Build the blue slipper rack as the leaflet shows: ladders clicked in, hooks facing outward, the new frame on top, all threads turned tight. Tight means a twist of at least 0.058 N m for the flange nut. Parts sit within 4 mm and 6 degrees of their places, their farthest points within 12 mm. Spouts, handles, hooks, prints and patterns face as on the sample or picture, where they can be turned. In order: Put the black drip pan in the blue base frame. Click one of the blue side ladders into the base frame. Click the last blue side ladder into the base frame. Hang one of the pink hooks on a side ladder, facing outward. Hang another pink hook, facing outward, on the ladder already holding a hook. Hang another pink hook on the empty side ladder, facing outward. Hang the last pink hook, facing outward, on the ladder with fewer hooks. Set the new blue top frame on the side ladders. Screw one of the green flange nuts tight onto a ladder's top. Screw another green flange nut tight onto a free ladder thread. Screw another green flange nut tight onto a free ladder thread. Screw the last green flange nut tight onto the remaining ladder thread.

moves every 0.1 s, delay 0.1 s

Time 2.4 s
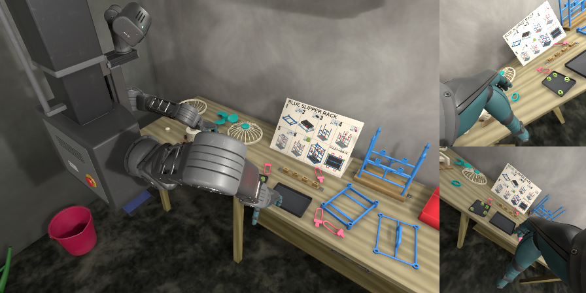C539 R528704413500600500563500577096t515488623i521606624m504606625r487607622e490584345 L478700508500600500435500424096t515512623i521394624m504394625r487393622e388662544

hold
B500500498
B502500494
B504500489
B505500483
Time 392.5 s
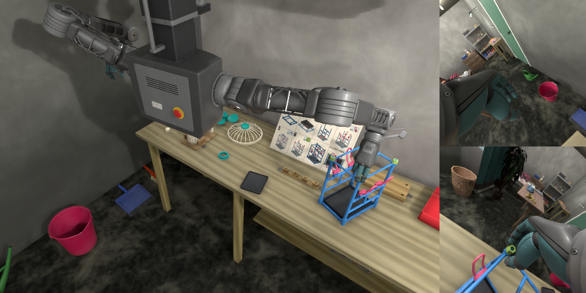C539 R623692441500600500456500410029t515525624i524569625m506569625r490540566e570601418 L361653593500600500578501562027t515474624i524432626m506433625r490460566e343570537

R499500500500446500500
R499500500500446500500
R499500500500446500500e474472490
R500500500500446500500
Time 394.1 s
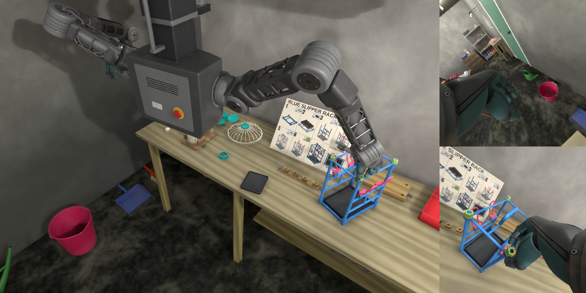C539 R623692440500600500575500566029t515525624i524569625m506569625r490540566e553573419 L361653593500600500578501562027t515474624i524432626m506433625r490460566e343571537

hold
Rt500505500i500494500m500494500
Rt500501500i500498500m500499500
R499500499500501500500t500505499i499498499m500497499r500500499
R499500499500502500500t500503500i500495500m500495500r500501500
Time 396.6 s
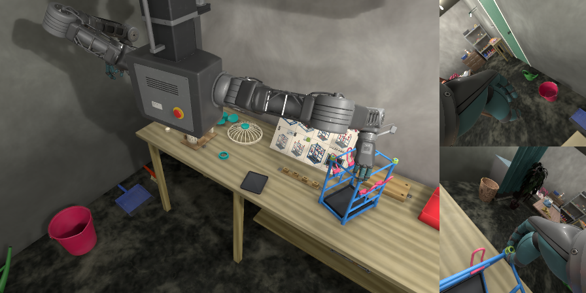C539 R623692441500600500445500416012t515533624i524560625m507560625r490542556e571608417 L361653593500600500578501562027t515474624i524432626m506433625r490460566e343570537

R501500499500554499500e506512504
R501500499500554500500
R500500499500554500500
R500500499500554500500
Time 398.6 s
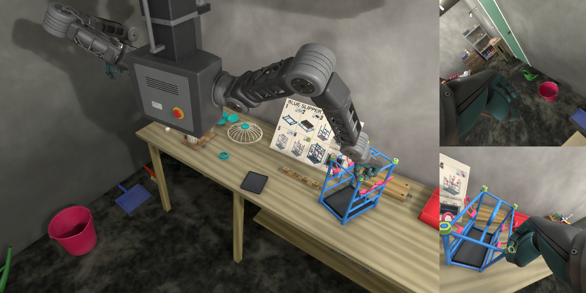C539 R623692441500600501600500509012t515533624i524560625m507560625r490542556e553568424 L361653593499600500578501562027t515474624i524432626m506433625r490460566e343570537

R500499499499547500500e532483556
R499499499499545500500
R500499500500544500500
R501499500500543500500e516505517
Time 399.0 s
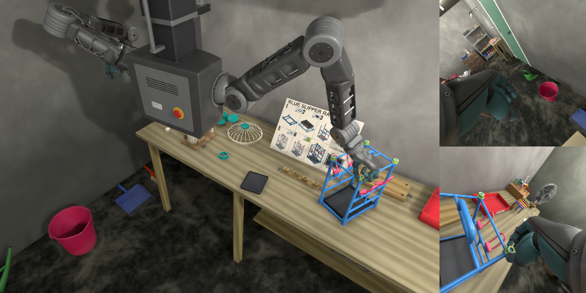C539 R623692441500600500582500443012t515533624i524560625m506559625r490543556e565564445 L361653593499600500578501562027t515474624i524432626m506433625r490460566e343571537

R501500500500544500500e511515491
R499500500500548500500
R499500500500552500500
R500499500500554500500e518523498
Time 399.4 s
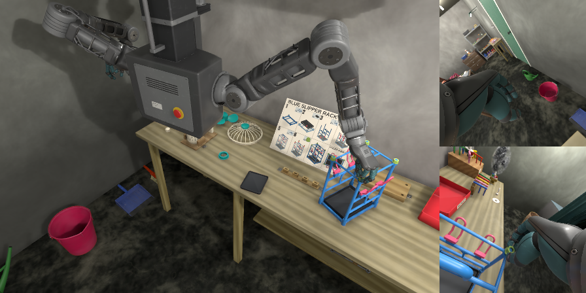C539 R623692441501600500526500404011t515533624i524560625m506559625r490543556e570572443 L361653593500600500578501562027t515474624i524432626m506433625r490460566e343570537

R500500500500553500500
R500500500500549500500e514523497
R500500500501538500500
R500499500501520500500
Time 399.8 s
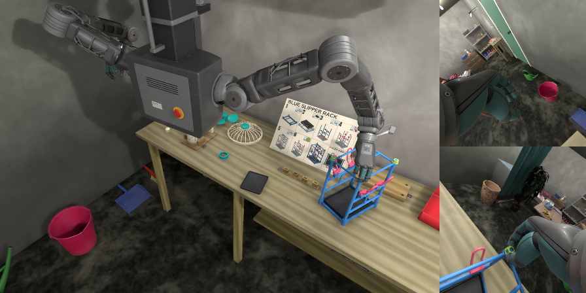C539 R623692441500600500453500412011t515533624i524560625m506559625r490543556e577581442 L361654593500600500578501562027t515474624i524432626m506433625r490460566e343570537

Rt500507498i500499500m500494497
Rt500505499m500495497
hold
hold
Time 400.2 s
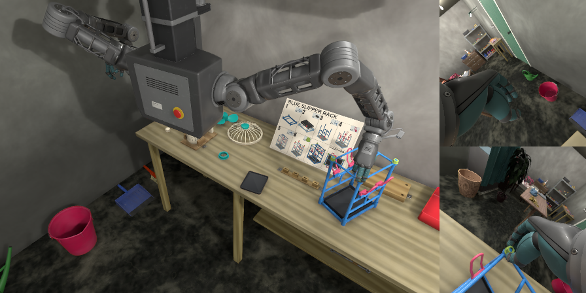C539 R623692441500600500444500417011t515533624i524561625m506557624r490543556e577582441 L361653593500600500578501562027t515474624i524432626m506433625r490460566e343570537

R501500500500497500500m500497499
R501499500500492500500t500502500i500499500m500499500
R500499500500480500500t500499500i500501500m500501500
R500499500500468500500t500497500i500503500m500503500
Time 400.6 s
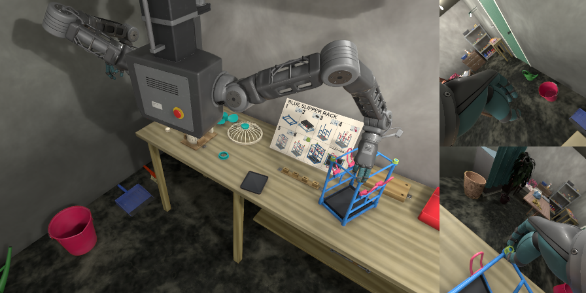C539 R623692441500600500457500410012t515533624i524562626m506558624r490543556e576580442 L361653593500600500578501562027t515474624i524432626m506433625r490460566e343570537

R500499500500457500500t500495500i500504500m500505500
R501498499500449500500t500493500i500506500m500508501r500498504e485473509
R501498499500446500500m500509501r500499505
R500499499500446500500r500499505
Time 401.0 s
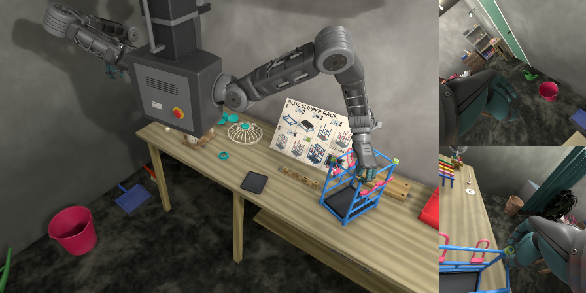C539 R624692441500600500528500404026t515527624i524568625m506566625r490542559e570569444 L361653593500600500578500562027t515474624i524432626m506433625r490460566e343570537

R500500500500448500500r500499505e480485492
R500500500500450500500i499500500r500499504e477493476
R500500500500451500500r500499504
R500500500501450500500t500499500
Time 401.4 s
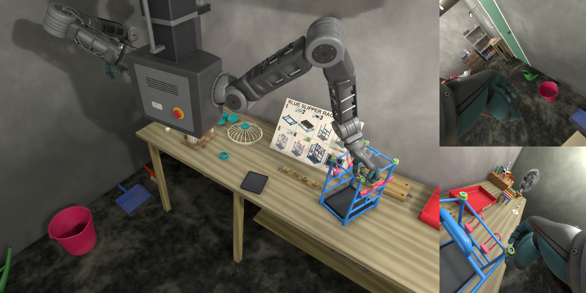C539 R623692440500600500587500450029t515526624i524569625m506569625r490541565e561565436 L361653593500600500578501562027t515474624i524432626m506433625r490460566e343571536

R501500501501449500500
R501500500500447500500
R500501500500446500500
R500501500500446500500
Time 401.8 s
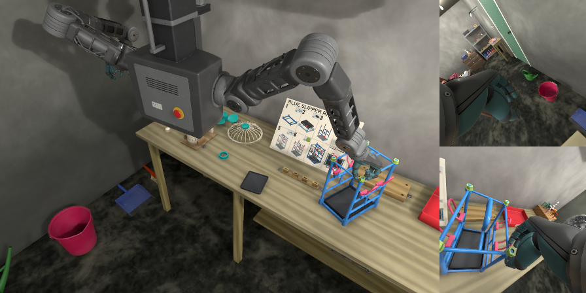C539 R623692441500600500596500527029t515525624i523569625m506569625r490540566e548573416 L361653593500600500578500562027t515474624i524432626m506433625r490460566e343571536

R501501500500446500500
R501500500501446500500
R501500500501445501500
R500500500500445501500e519535494
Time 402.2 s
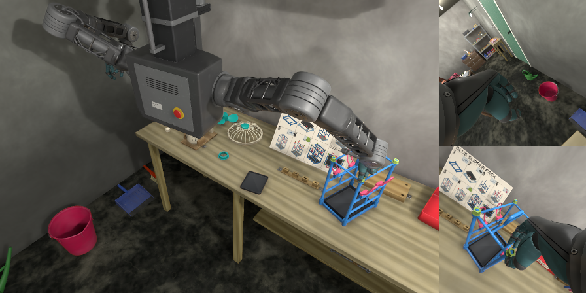C539 R623692440500600500546500589029t515525624i523569625m506569625r490540566e546590404 L361653593500600500578500562027t515474624i524432626m506433625r490460566e343571536

R500500501500446500500
R500500501500446501500
R501499501500445501500
R500499501500445501500
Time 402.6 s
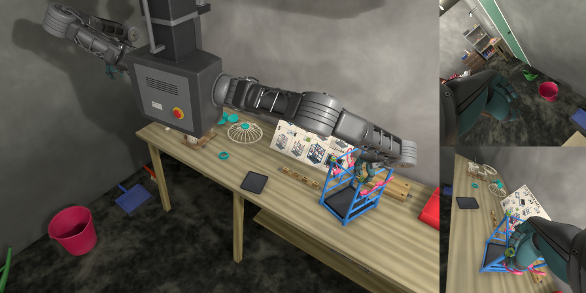C539 R624692440501600500467500594029t515525624i523569625m506569625r490540566e559601408 L361653593500600500578501562027t515474624i524432626m506433625r490460566e343570537

R499500501500446501500e531519519
R499501502500446501500
R500500502499445501500
R500500501499445500500
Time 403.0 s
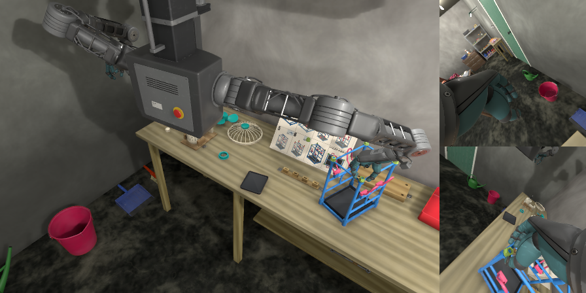C539 R624692440500600501408500540029t515525624i523569625m506569625r490540566e570608416 L361653593500600500578501562027t515474624i524432626m506433625r490460566e343570537

R500500501499446500500e510508509
R499500502499446501500
R499500502500445501500
R499500501500445500500
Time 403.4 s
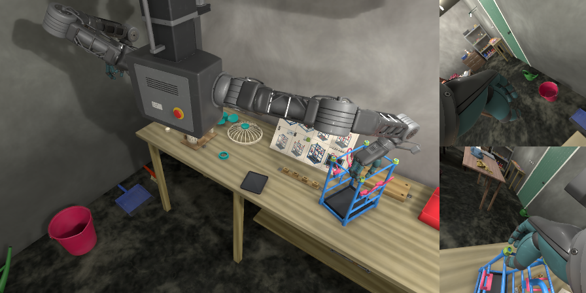C539 R623692441500600500408500460029t515525624i523569625m506569625r490540566e573610419 L361653593500600500578501562027t515474624i524432626m506433625r490460566e343571537

R499500500500446500500
R500500500500446500500e489488491
R500500500500445500500
R500500500500445500500
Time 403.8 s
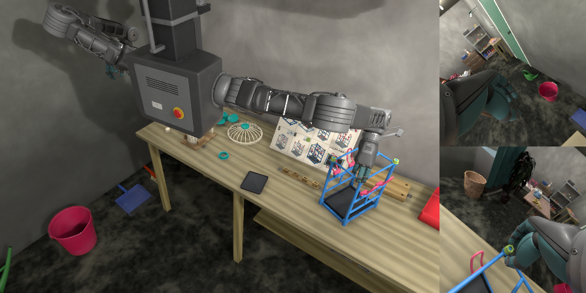C539 R623692441500600500467500406029t515525624i523569625m506569625r490540566e568604415 L361653593500600500578501562027t515474624i524432626m506433625r490460566e343570537

R499500500500446500500e477477487
R499500500500446500500
R499500500500446500500
R499500500500446500500e467474488
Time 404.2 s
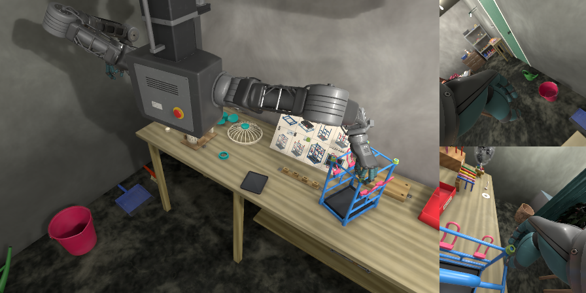C539 R623692441500600500547500411029t515525624i523569625m506569625r490540566e558593410 L361653593500600500578501562027t515474624i524432626m506433625r490460566e343570537

R499500499501446500500
R500500499501446500500
R500499499501447500500e470484493
R500499498501448500500
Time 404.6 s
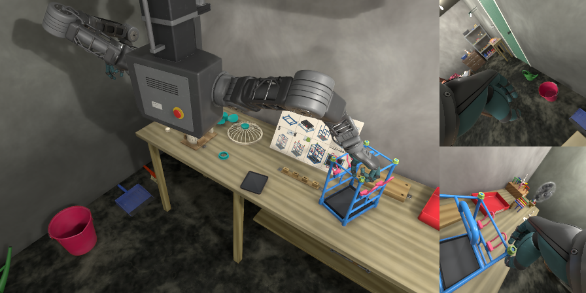C539 R623692441499600500596501473029t515525624i523569625m506569625r490540566e545584406 L361653593500600500578500562027t515474624i524432626m506433625r490460566e343570537

R500500497501449500500e494481508
R501500497501451500500
R502499497501455499500
R501499498501463499500
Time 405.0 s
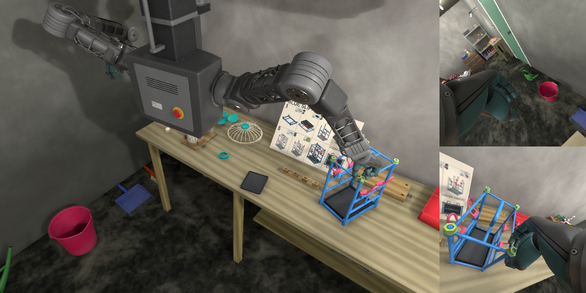C539 R623692440500600499589500545029t515525624i523569625m506569625r490540566e548574414 L361653593500600500578501562027t515474624i524432626m506433625r490460566e343570537

R500500500501473500500
R500500500501486501500
R501500500
hold
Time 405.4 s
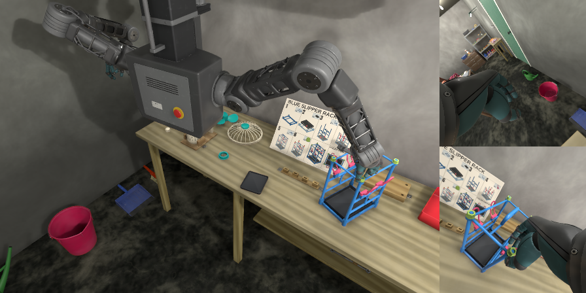C539 R623692440500600500575500566029t515525624i523569625m506569625r490540566e553573419 L361653593500600500578501562027t515474624i524432626m506433625r490460566e343570537

hold
R502500499
R503500498
hold
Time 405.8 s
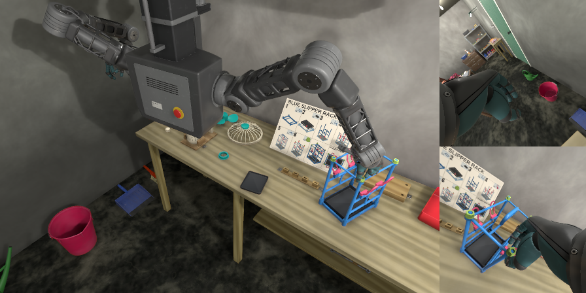C539 R624692440500600500575500566029t515525624i523569625m506569625r490540566e554573419 L361653593500600500578501562027t515474624i524432626m506433625r490460566e343570537

hold
hold
R500500500500501500500t500510500i500489500m500489500
Rt500503500i500498500m500499500
R500500500500502500500t500502500i500496499m500497500
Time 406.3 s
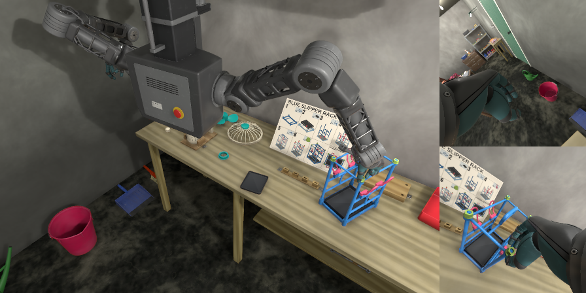C539 R624692440500600500576500565018t515530624i523563626m506564625r490540566e554573419 L361653593500600500578501562027t515474624i524432626m506433625r490460566e343570537

R500501500500503500500t500503500i500495499m500495500
R500501500500503500500t500503500i500495500m500495500
R500500500500505500500t500504500i500496500m500495500
R500499500500512500500t500499500i500501500m500499500
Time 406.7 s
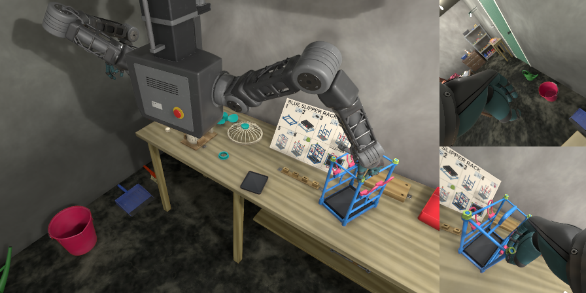C539 R624692440500600500579500561014t515531624i523559625m506561625r490540566e553573418 L361653593500600500578501562027t515474624i524432626m506433625r490460566e343570537

R500500500500521499500t500504499i500499500m500497499r500500499
R500500500499531499500t501509498i499497499m500496498r500500497
R499500501499539501500m500495498e474522471
R500500501500544501500t501509498r500500497e483525477
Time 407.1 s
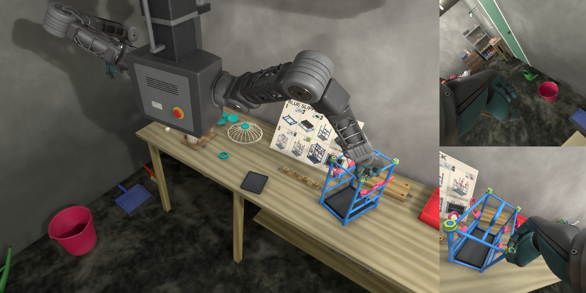C539 R623692440499600500598501521011t515533624i523559625m507560625r490541564e544579409 L361653593500600500578501562027t515474624i524432626m506433625r490460566e343570537

R501500501500549499500t501508497i500497498m499494497r500500497e496525484
R501500501499552499500t501510497i500495499m499493498
R502500501499553500500r500500497
R502500501499554500500i499496499e532524506
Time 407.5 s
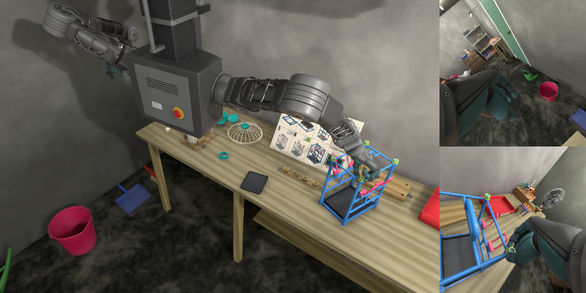C539 R623692440500600501586501448010t515533624i524557625m506559626r490541560e547588405 L361653593500600500578501562027t515474624i524432626m506433625r490460566e343570537

R501500501499555500500r500501497
R501500501499555500500
R502500501499555500500e533528513
R502500501500555500500m500494497r500501498
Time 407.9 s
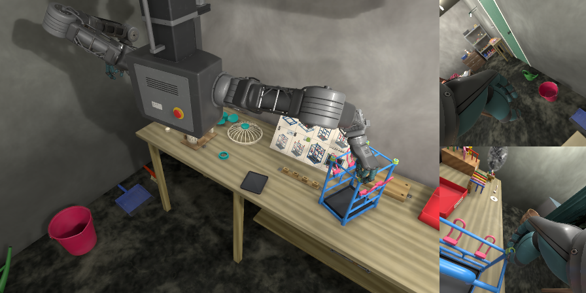C539 R623692440500600500520500402010t515533624i523557625m506559626r490542557e561600410 L361653593500600500578501562027t515474624i524432626m506433625r490460566e343571537

R502500501500555500500
R502500500499555500500
R502500500499554500500
R501501500499554500500
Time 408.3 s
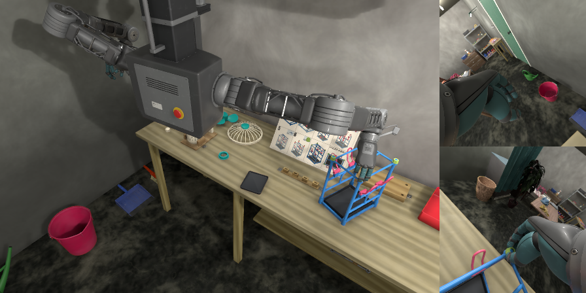C539 R624692440500600500442500418010t515533624i523557625m506560626r490542556e570608416 L361653593500600500578501562027t515474624i524432626m506433625r490460566e343570537

R501500500500554500500
R501500499500554500500e504509503
R501500499500554500500
R500500500500554499500
